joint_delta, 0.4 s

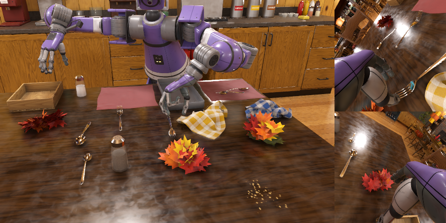R joints 131 79 -79 123 74 -77 46, 497 -297 950, 0 0 -100, 100 0 0, 96, tips 15 -12 123, 21 106 124, 4 106 125, -13 107 122. L joints 98 58 -56 96 93 -66 -48, 577 228 847, 23 7 -97, -28 96 1, 41, tips 15 -19 125, 24 -75 125, 6 -75 125, -10 -40 66. Torso joints 292. Base. Camera 1397 418 1258, -87 -24 -44, -26 97 0

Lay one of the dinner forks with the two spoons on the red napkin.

L477462486457451545505501t500500500i499500501r500500500 B500500500
